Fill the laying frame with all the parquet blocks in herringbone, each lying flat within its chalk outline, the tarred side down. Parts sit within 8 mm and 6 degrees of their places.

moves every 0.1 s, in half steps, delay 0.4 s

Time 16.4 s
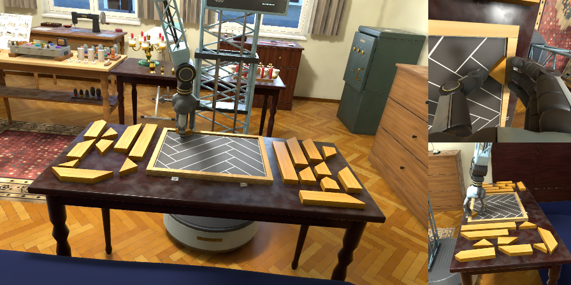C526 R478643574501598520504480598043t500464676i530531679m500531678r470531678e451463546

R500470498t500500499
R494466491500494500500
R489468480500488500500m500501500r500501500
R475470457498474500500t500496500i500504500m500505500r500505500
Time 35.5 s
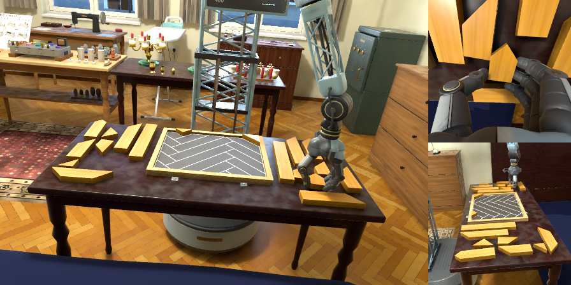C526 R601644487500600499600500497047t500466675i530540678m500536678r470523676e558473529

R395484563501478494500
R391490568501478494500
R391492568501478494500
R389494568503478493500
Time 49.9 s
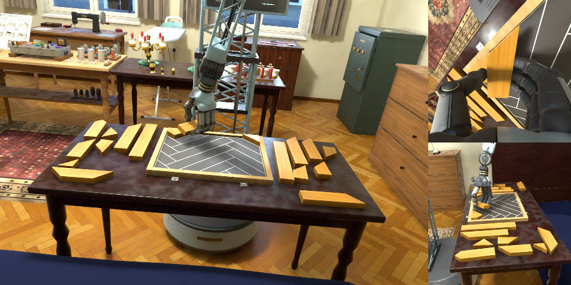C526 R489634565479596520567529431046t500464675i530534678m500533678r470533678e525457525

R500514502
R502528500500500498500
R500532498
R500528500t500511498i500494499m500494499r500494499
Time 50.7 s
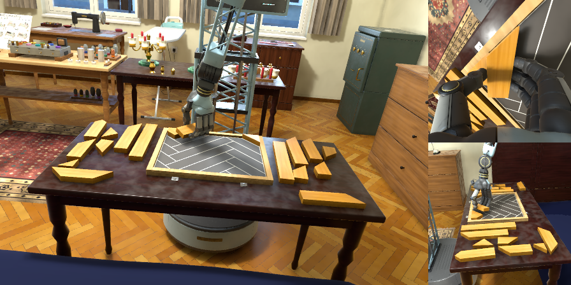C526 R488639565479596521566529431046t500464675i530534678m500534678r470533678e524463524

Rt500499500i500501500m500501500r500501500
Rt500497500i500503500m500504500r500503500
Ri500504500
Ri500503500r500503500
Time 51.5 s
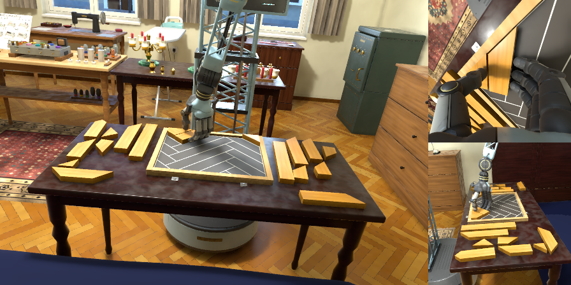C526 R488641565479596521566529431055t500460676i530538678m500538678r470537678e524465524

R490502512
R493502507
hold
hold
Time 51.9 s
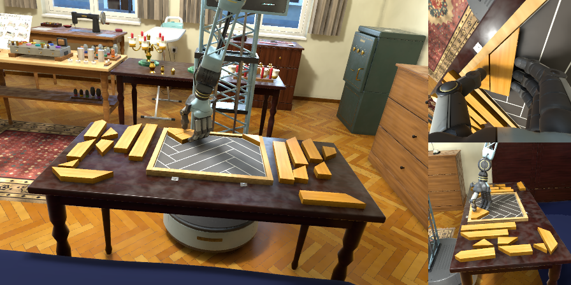C526 R486642566479596521566529431056t500460676i530539678m500539678r470539678e523465524

R504486501
R506470497
R496468490500502500500
R483476482500504498500t500499500i500501500m500501500r500501500
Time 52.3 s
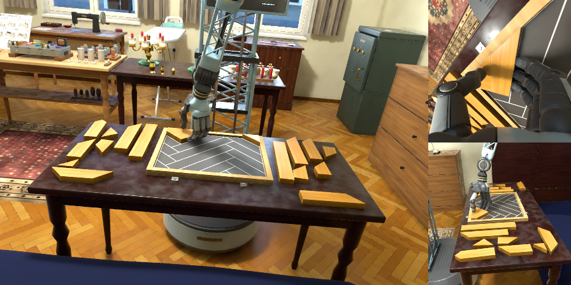C526 R485642567480596520566529431057t500459676i530539678m500539678r470539678e521466524

R462480464497508496500
R443480444495514497500
R428484430495518495500
R416486418495522495500
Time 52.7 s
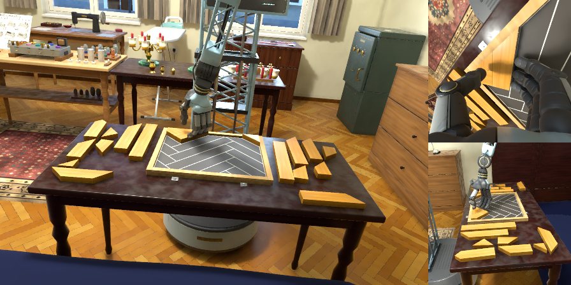C526 R485636566480596521566529430057t500459676i530539678m500539678r470539678e521460524

R409488413493524495500
R409490413491524495500
R411492413491524495500
R411494413491524495500
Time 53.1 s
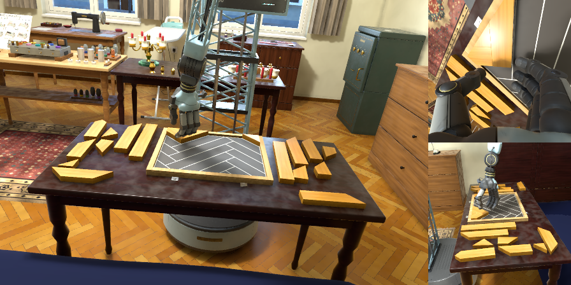C526 R473632553485597520559525423058t500458676i530540678m500540678r470540678e505452527

R411498413491522495500e432526519
R413502413489522496500e440538516
R413504413489524496500
R412506415489524498500
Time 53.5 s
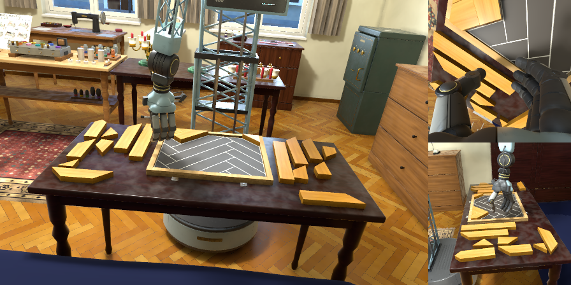C526 R453630533491598517544519412058t500458676i530540678m500540678r470540678e483447533

R412508415489522498500
R413510413489522498500
R413512415490522500500
R414514417490522500500
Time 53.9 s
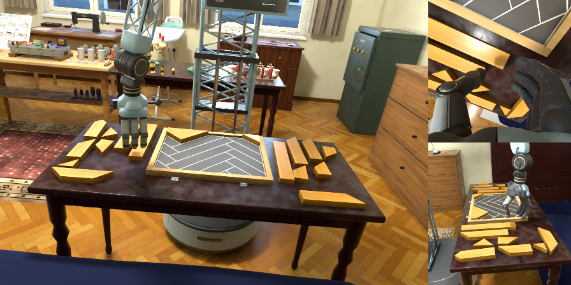C526 R434630514497599512529512405058t500458676i530540678m500540678r470540678e468451538

R423514421490522500500
R430514432490518500500
R449512447492512501500
R466508467494508501500
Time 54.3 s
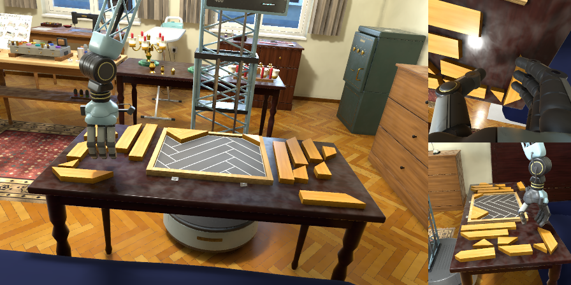C526 R413632492500600506510506401059t500458676i530540678m500540678r470540678e456467542

R485504484
R495502497496502503500
R501502504
hold
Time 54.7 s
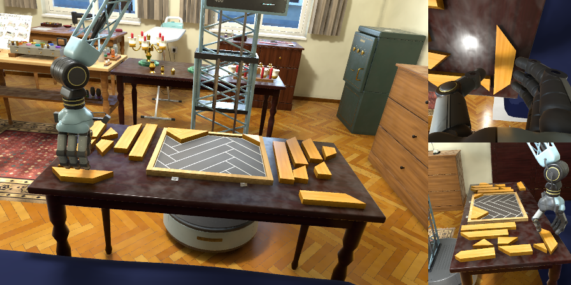C526 R401634480501600502500502400059t500458676i530540678m500540678r470540678e452480544

R501504504
R500524502
R503544504498500502500
R503554506
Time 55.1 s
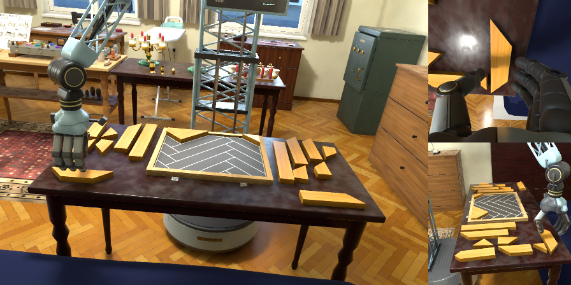C526 R400634479500600500499500400059t500458676i530540678m500540678r470540678e452481544

R500548502
R501536504
R501522504t500501500i500498500m500498500r500498500
R501510504t500505500i500495500m500495500r500495500
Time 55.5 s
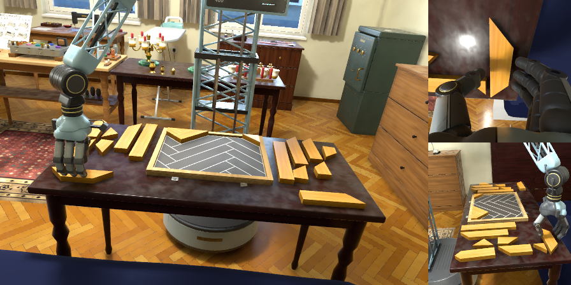C526 R400641479500600500499500400059t500458676i530540678m500540678r470540678e452485545

R501506504i500495500m500495500
Rt500505500i500495500m500495500r500495500
Rt500505500i500495500m500495500r500495500
Ri500495500m500495500r500500501
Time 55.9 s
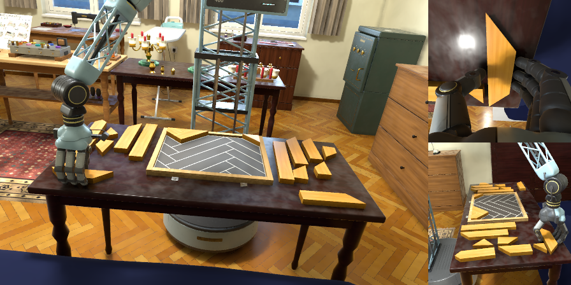C526 R400647479500600500499500400056t500459676i530539678m500539678r470538678e452494546

Ri500499500m500499500r500499500
Rt500509498i500497499m500496499r500496499
Rt500514496i500494498m500494498r500493498
R501500504t500515496i500493498m500493498r500493498
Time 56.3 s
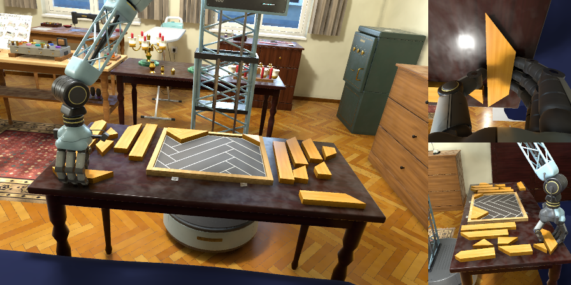C526 R400648479500600499499499400049t500463676i530535678m500535678r470534678e452494546

R501486504t500515496i500492498m500492498r500492498
R503468506i500492499
R509446509500496500500
R523434515500492500500
R545440527498482500500
R565454542496472499500
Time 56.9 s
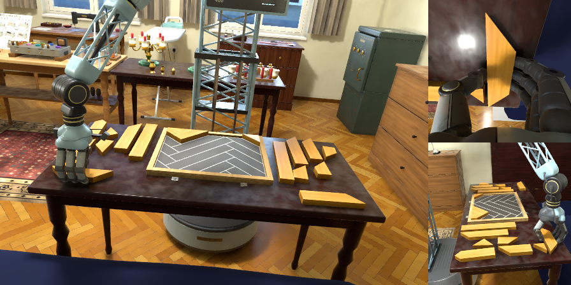C526 R400645479499600499499499400046t500464675i530534678m500534678r470534678e452490545

R583472554496462499500e512434496
R597482560495454497500e512444498
R609490564495450497500e505454503
R610490568495448497500e497462509
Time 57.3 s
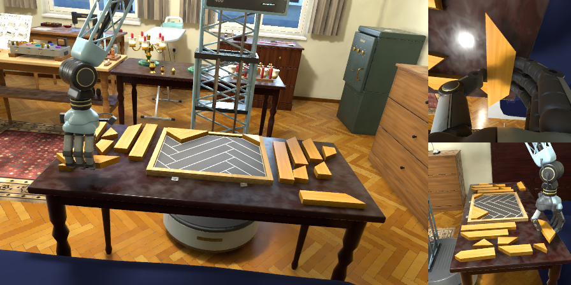C526 R407634483499600498509498400046t500464675i530534678m500534678r470534678e453475544

R610492570495446495500e497470509
R610494568495448493500
R610494566495448493500
R610496566497448494500
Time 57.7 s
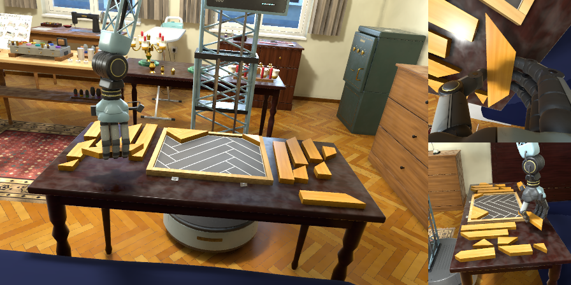C526 R431630497502600493547493412046t500464675i530534678m500534678r470534678e452454547

R610496566497448494500
R612500565497448492500
R610502566499448492500
R610502566499448492500
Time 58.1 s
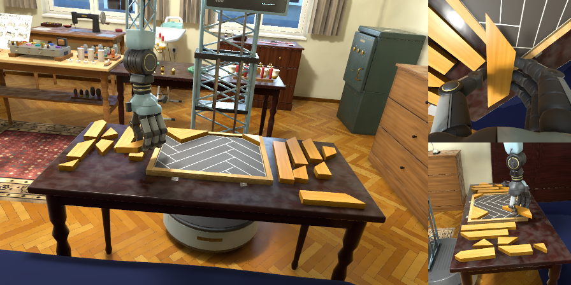C526 R455628511508599491577488437046t500464675i530534678m500534678r470534678e451447550

R611502563499448492500
R609504564499448492500
R610506566501446492500
R610508566503446491500
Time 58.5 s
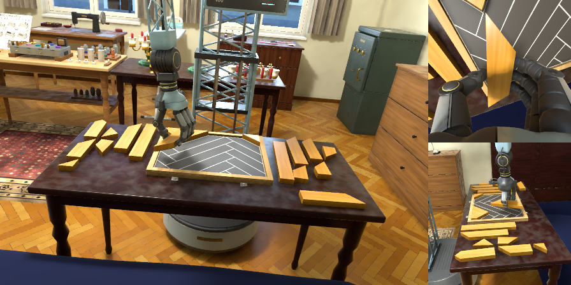C526 R476628523515599493593484467046t500464675i530534678m500534678r470534678e453445549

R611510563503448491500
R611510563501448492500
R611510563503448491500
R611512563503448493500
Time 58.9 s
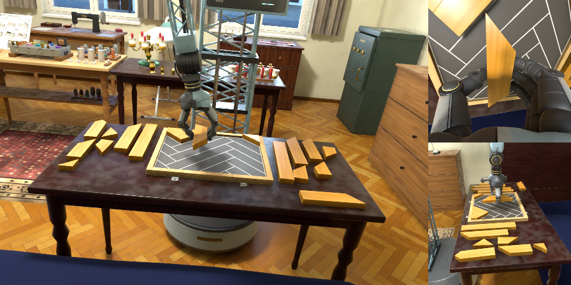C526 R500629536522598500597478506046t500464675i530534678m500534678r470534678e463446542

R604512558503452495500
R596510554503458495500
R574508545503468495500
R550506533504480497500
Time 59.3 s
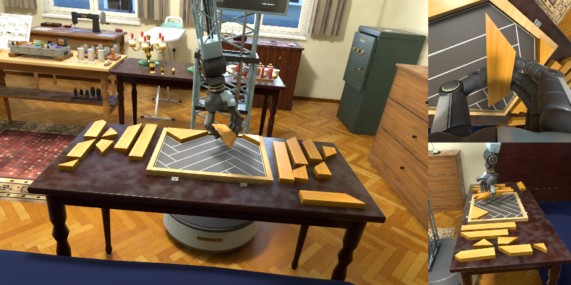C526 R527632551525596512584472546046t500464675i530534678m500534678r470534678e487452531

R525504518502490498500
hold
hold
R500500502500500500500
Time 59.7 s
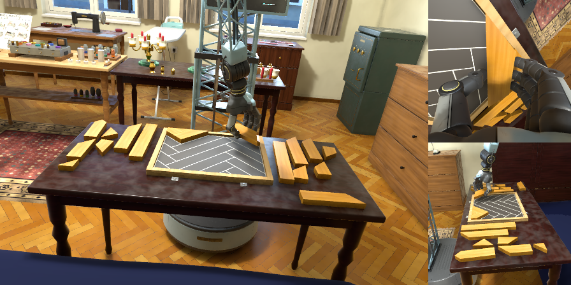C526 R543633560523595521570469565046t500464675i530534678m500534678r470534678e508455526

hold
hold
R500514502
R500528500
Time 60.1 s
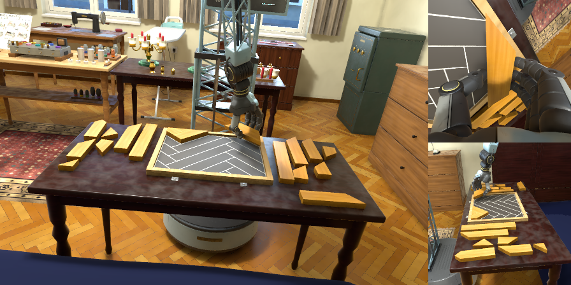C526 R544633561524595521568468566046t500464675i530534678m500534678r470534678e508456526

R502534500
R502532502t500512497i500493499m500493499r500493499
R503522506t500505499i500497500m500497500r500497500
R505514507t500499500i500501500m500501500r500501500
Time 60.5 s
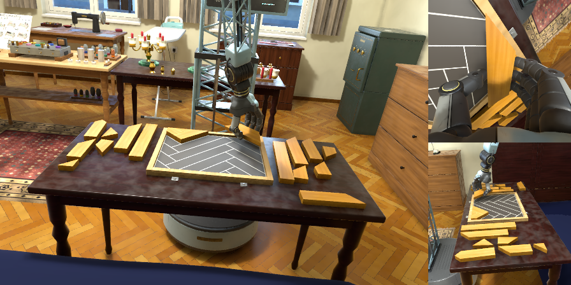C526 R544635561524595521568468566046t500464675i530534678m500534678r470534678e509456526

R505508505
R503506506i500501500m500501500r500501500
Rt500499500i500501500m500501500r500501500
Rt500497500i500503500m500503500r500503500
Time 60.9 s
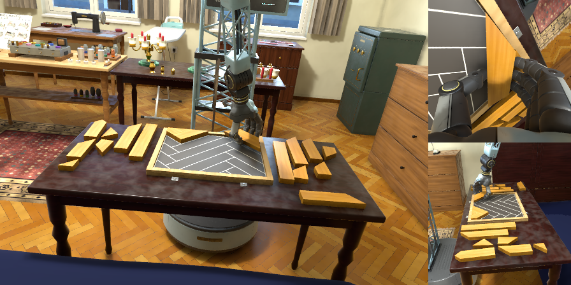C526 R545641561524595521568468566048t500463676i530535678m500535678r470534678e510463525

Rr500504500
Rt500497500i500503500m500503500
hold
hold
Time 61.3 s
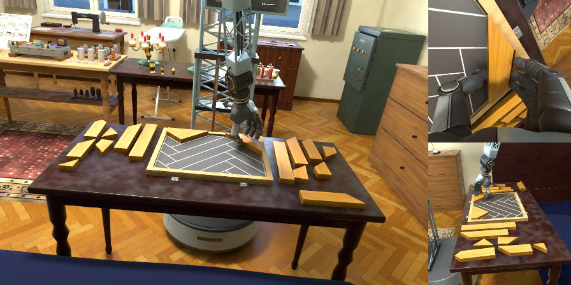C526 R545642561524595521568468566052t500462676i530537678m500537678r470537678e511464524

hold
R503502504
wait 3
R503500506e468510503
R507500509e476508502
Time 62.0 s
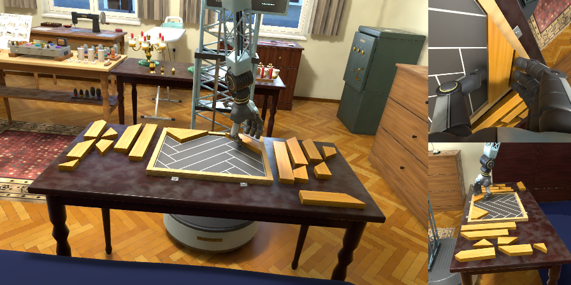C526 R546642561524595521568468566056t500460675i530539678m500539678r470539678e511464524

R510500513e486506500
R510500511e490504500
Re486504500
Re486502500
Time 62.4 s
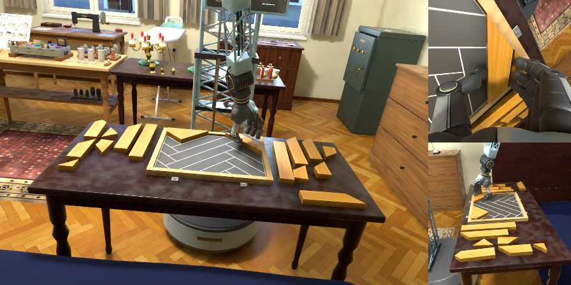C526 R546642562523595521569468566056t500460675i530539678m500539678r470539678e510464524

hold
hold
R498486500t500500501
R495472497
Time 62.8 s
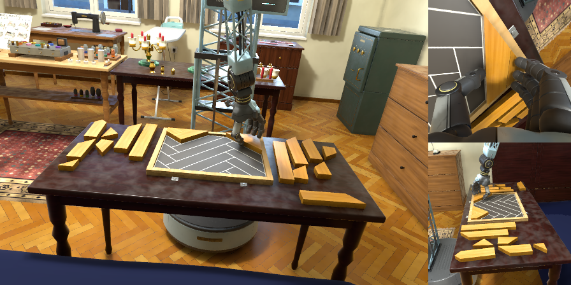C526 R547641563524595521568468566057t500459676i530539678m500539678r470539678e511464524

R504470497500496500500
R518476501498488500500t500499500i500501500m500502500r500502500
R540480498496474503500
R558482497496462503500r500501500
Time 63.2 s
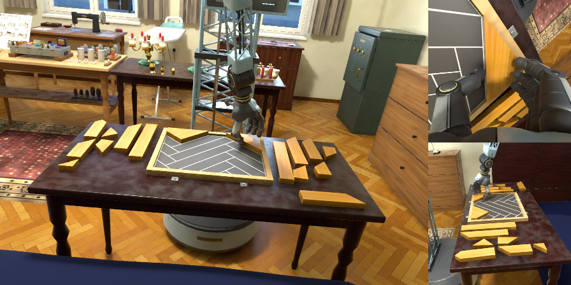C526 R547639563524595521568468566057t500458676i530539678m500539678r470539678e511463524

R571484499495454505500i500501500
R573488499493450505500
R577490498493448505500
R580490495492444503500
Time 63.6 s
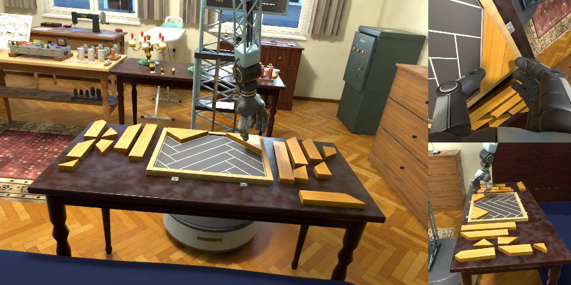C526 R552634562520595522559470575059t500458676i530540678m500540678r470540678e518456525

R585492497492442501500
R589494498490438502500
R593494497488434502500e594494542
R595496497488434500500e579498540
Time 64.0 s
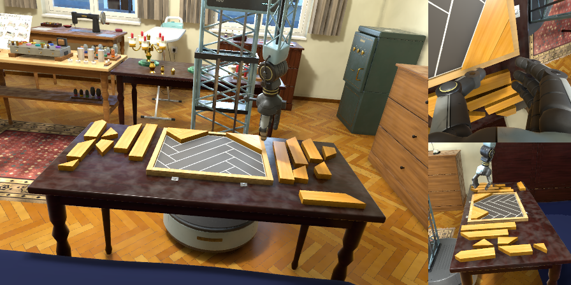C526 R568631560509597523528475593060t500457676i530540678m500540678r470540678e548450529

R597500497489430498500e573506539
R597502499489432498500e558508533
R593506499489434496500e542518524
R593508497491434493500e533518519
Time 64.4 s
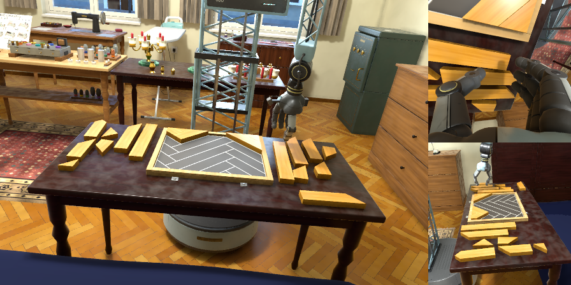C526 R586629559498598518484482597060t500457676i530540678m500540678r470540678e575446540

R591510498491434493500e522526509
R591514500493434493500e510532498
R589514498493436491500e500534490
R583514497494442491500e489536480
